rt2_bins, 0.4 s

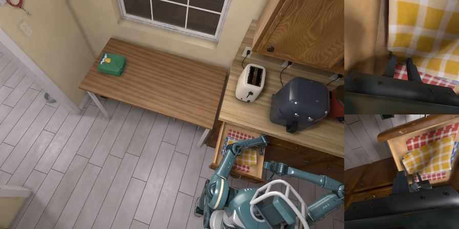R 352 -106 937, 21 1 -98, 1 100 1, 0. L 536 -49 756, -2 0 -100, -9 100 0, 27. Base. Camera -89 476 2278, 40 13 -91, 35 -94 2

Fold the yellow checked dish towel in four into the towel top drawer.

0 128 128 128 128 128 128 255 128 127 129 127 127 128 193 128 128 128
